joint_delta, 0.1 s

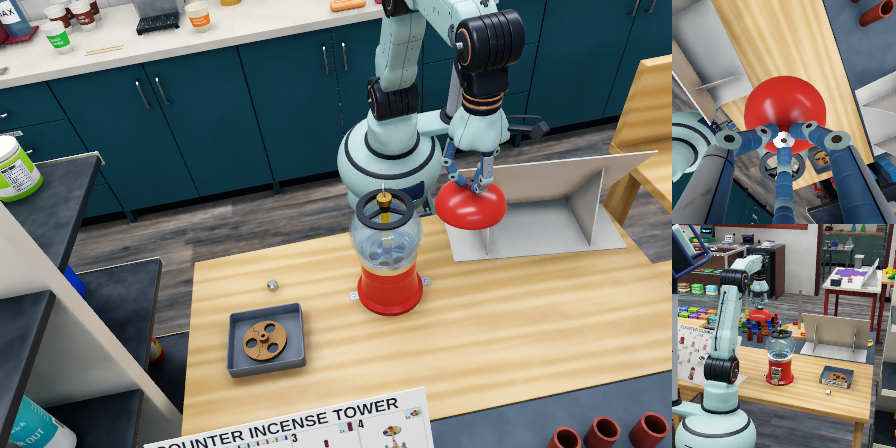R joints -3 10 70 -1 88 62, 480 21 382, 0 0 -100, 51 -86 0, 16, tips 0 -15 146, 13 8 146, -15 9 147. Torso joints 143. Base. Camera 1082 -255 939, -71 3 -70, 16 98 -12

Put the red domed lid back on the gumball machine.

R555469499512539451485t500522488i476487483m527483481 B500500500
